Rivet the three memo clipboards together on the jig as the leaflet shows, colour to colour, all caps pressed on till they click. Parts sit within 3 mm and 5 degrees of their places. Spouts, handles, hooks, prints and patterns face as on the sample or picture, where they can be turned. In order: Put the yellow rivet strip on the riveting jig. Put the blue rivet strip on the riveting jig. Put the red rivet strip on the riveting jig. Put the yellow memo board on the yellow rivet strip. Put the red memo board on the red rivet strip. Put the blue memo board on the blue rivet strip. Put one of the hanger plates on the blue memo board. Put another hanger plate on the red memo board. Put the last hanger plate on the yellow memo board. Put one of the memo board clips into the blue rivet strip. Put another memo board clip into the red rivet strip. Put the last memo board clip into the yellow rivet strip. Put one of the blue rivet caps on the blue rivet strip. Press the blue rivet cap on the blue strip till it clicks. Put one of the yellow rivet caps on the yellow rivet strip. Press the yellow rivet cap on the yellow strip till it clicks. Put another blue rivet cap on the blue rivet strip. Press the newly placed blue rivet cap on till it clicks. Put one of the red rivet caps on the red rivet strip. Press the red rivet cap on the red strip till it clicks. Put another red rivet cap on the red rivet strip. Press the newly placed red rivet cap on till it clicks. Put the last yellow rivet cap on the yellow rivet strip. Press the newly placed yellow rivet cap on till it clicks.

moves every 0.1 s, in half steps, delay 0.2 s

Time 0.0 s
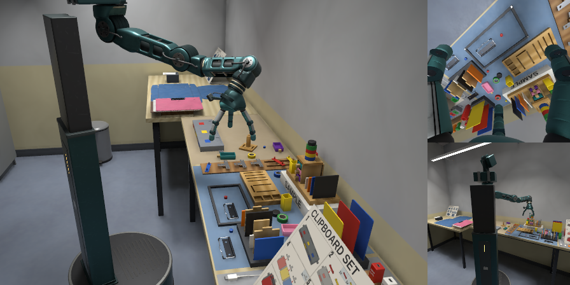C523 R519618545500600500585500553148t500416653i573542653m427542653e475558582

hold
R502502504500498500500t500506500i495497500m505497500
R504504510500492500500t500512500i490494500m510494500
R509508524502484500500t500511500i490494500m510494500
R514512537502474502500t500509500i491495500m509495500
R516514549502466502500t500506500i491495500m509495500
R517516557502462502500t500505500i491495500m509495500
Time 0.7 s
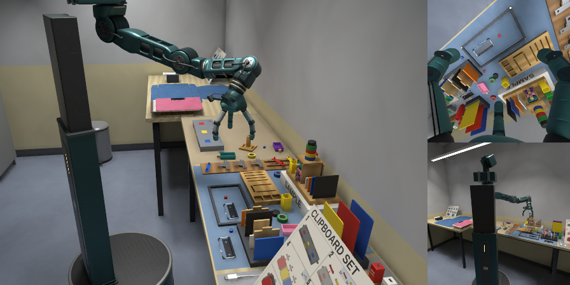C523 R522620550499600501577500564122t500430653i560535653m440535653e475562585

R515516563502462502500t500505500i491495500m509495500
R513516565504460500500t500507500i491495500m509495500
R511514566504460500500t500508500i490494500m510494500
R507512568502460500500t500508500i490494500m510494500
R505508572502460498500t500508500i490494500m510494500
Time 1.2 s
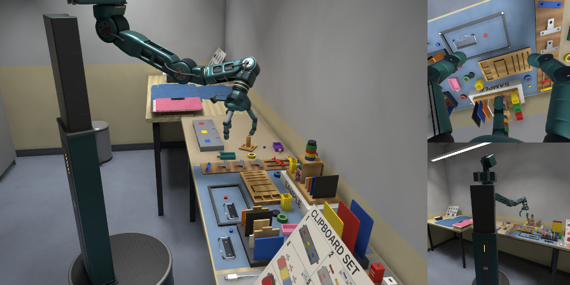C523 R525624565498600503553498585097t500439653i547527653m453527653e473575596

R503508574502460498500t500508500i490494500m510494500
R502504576502460500500t500508500i489494500m511494500
R498504578502460500500t500509500i489494500m511494500
R494502578502460498500t500512500i489493500m511493500
R490502581502460498500t500512500i489493500m511493500
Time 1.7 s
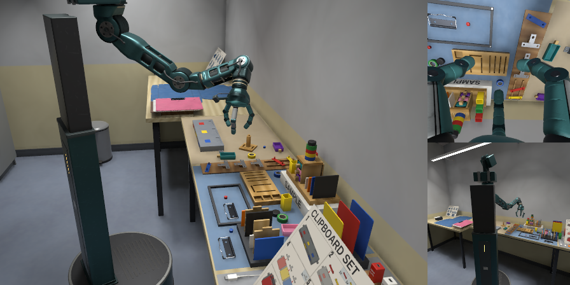C523 R526625584498600503519497598064t500452653i532518653m468518653e468586608

R486498583502460500500t500513499i488493499m512493499
R484498585504460500500t500513499i488493499m512493499
R482496585504460500500t500513500i495497500m505497500
R480496585504460498500t500512500i496497500m504497500
R478494585504460498500t500512500
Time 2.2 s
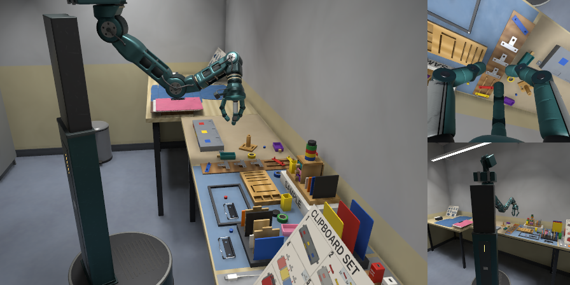C523 R522625608497600505479495598025t500474653i516509653m484509653e461595619

R476494585504460498500t500503498i492496497m508496497
R476492585504460498500t500512493i480489488m520489488
R474492585504460498500t500502500i499500500m501500500
R474492583504460498500t500510497i492495495m508495495
R474492581504460496500t500516492i480489485m520489485
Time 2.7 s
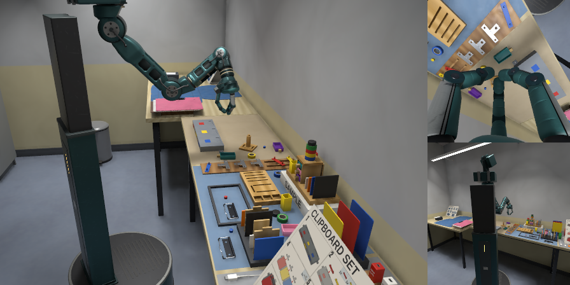C523 R515623630498600506445493583004t500486650i508504650m492504650e454601628

R476492579504462496500t500497503i506503503m494503503
R475492571504466496500
R479494557504472498500i508504504m492504504
R486496537502480500500
R493498520502490500500m499501501
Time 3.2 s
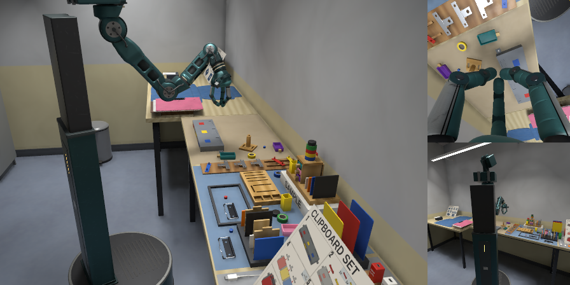C523 R509621647499600508424494564012t500485652i512507652m488507652e448603635

hold
hold
hold
B504500496
B513500485
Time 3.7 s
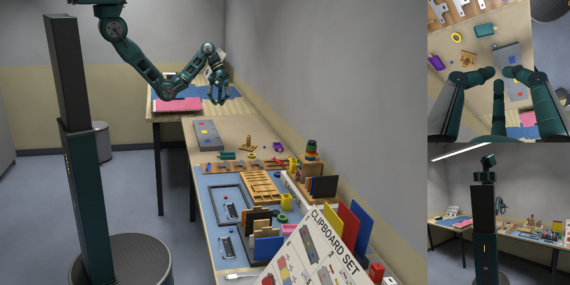C523 R509621650499600509421493561014t500484653i514508653m487508653e448604636

B525499468
R508504502 B538498452
R512506501 B548497441
B556497434
B560496428
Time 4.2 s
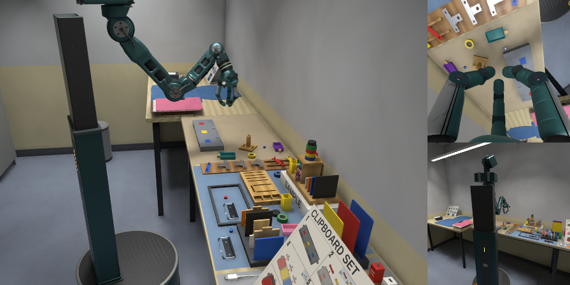C523 R525620640500600509429494570014t500484653i514508653m487508653e464604635

R502500498 B561496426
B559496428
B554497435
B547497443
B537498455
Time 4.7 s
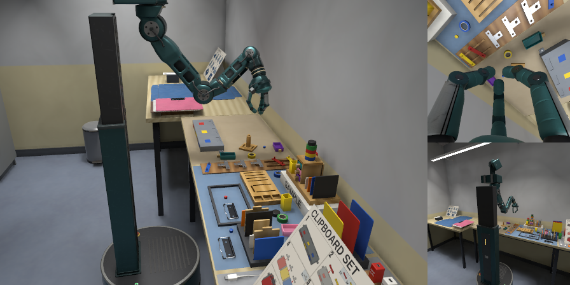C523 R561621613502600509452493587014t500484653i514508653m487508653e496603626

B525499470
R492496502 B512499487
hold
hold
hold
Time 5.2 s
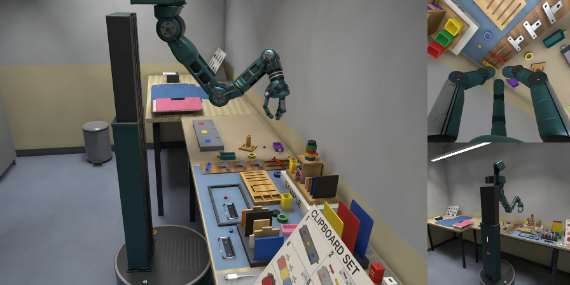C523 R568621604503600509458493591014t500484653i514508653m487508653e508603620

R501500502
hold
R504502500
hold
hold
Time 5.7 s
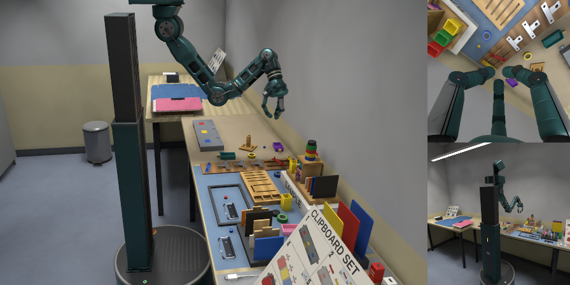C523 R568621604503600509458493591014t500484653i514508653m487508653e508604620

B500500500
R500506500e500506500
R502520499e500520500
R500536500e500536500
R500548500e498546501
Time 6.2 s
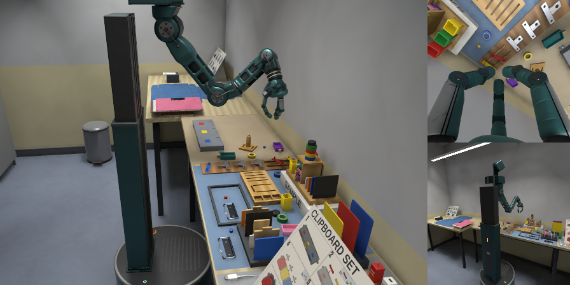C523 R568623604503600509458493591014t500484653i514508653m487508653e507605620

R500556500e494550501
R500552500e496546500
R500544500e500542500
R500540500e500542500
R500540500e500542500
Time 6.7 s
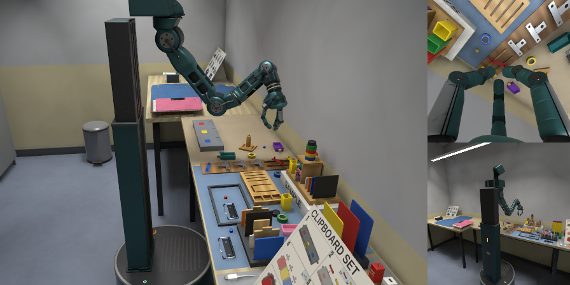C523 R568636604503600509458493591014t500484653i514508653m487508653e507617620

R498540501e500542500
R498540501e500542500
R500534500e504538500
R500520500e506528499
hold
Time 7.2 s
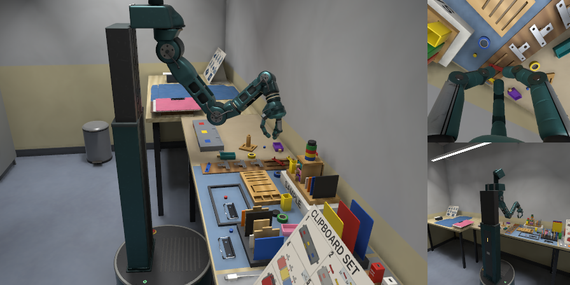C523 R568646604503600509458493591014t500484653i514508653m487508653e507628620

hold
hold
hold
R501502502
R507506508500496500500
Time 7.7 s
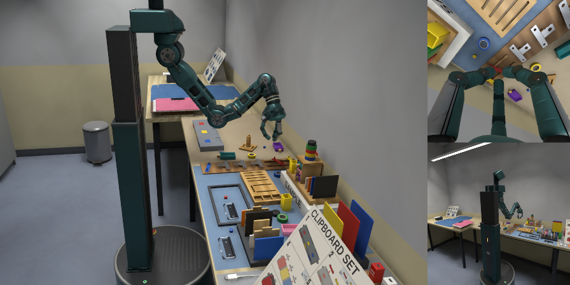C523 R568646604503600509458493591014t500484653i514508653m487508653e508629620

R515514517498490501500
R526524533497480499500
R538534550496472500500
R545542562495466499500
R551546568495464499500
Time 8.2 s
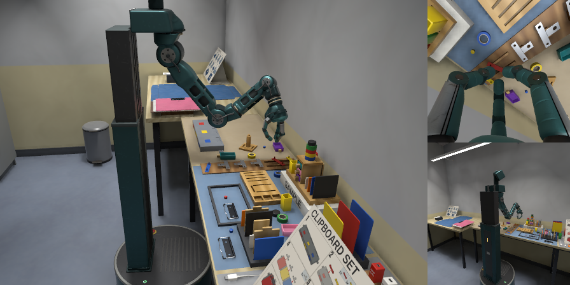C523 R573651611501600507447495585014t500484653i514508653m487508653e508629623

R552550569495462499500
R553548567495462499500
R548546562495464499500
R542540556496468500500
R531528542497478499500
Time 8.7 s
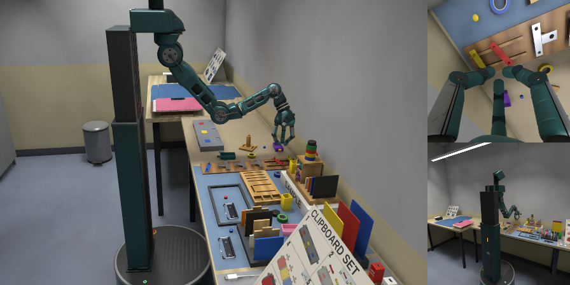C523 R586663628500600502422499563014t500484653i514508653m487508653e510627631

R521518525499486498500
R509508511
R502502503
hold
hold
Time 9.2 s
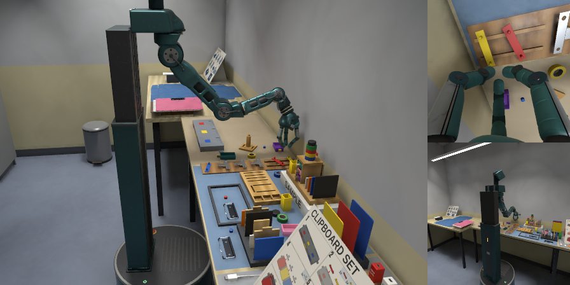C523 R591668634500600500415500553014t500484653i514508653m487508653e512625634

R508520502499498498500
R517540506
R521548509
R523544508
R515528505
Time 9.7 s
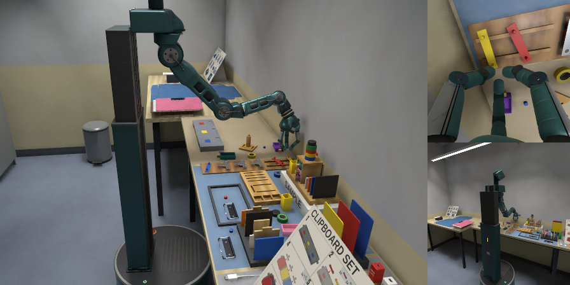C523 R593674635500600500415500552014t500484653i514508653m487508653e513624634

hold
hold
hold
R498512501
R500524500
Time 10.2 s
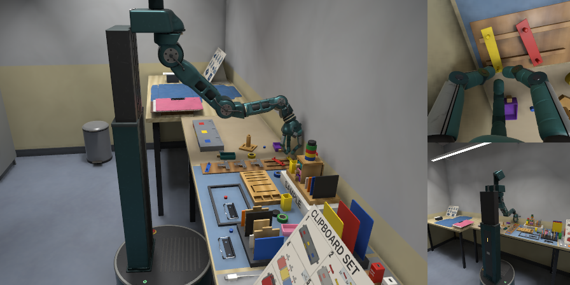C523 R595678636500600500415501552014t500484653i514508653m487508653e515623635

R500530500
R500524500
R500514500
R500504500500498500500
hold
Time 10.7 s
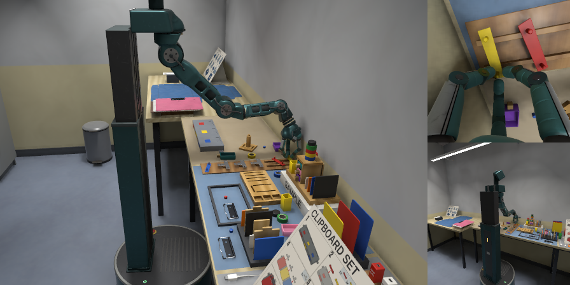C523 R595684636500600500415500552014t500484653i514508653m487508653e515623635

hold
Rt500504500i497498500m503498500
Rt500506500i495497500m505497500
Rt500506500m505497500
Rt500506500i495497500m505497500
Rt500506500i495497500m506497500
